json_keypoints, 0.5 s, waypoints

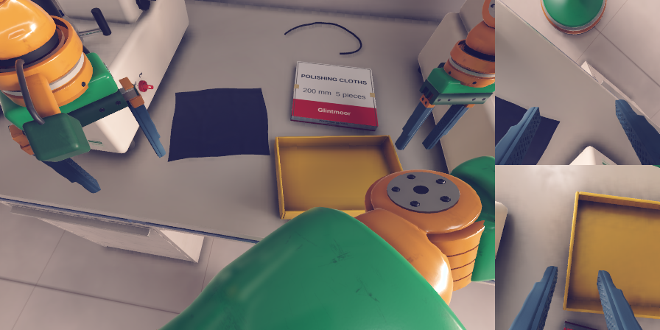R 140 -450 921, -13 10 -99, 55 84 2, 42. L 329 -6 1019, 0 0 -100, 0 100 0, 80. Camera 106 -42 1297, 41 -29 -87, -58 -81 0
{"right": {"points": [155.5, -462.5, 1039.0, 123.0, -475.9, 920.1, 157.2, -423.9, 921.2]}, "left": {"points": [329.3, -6.6, 1138.9, 329.0, 43.5, 1019.0, 329.1, -56.5, 1018.9]}}

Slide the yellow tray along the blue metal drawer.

{"right": {"points": [154.1, -467.0, 1035.7, 121.8, -480.8, 917.3, 155.2, -431.9, 917.3]}, "left": {"points": [329.2, -6.0, 1138.8, 329.0, 44.1, 1018.8, 329.1, -55.9, 1018.8]}}
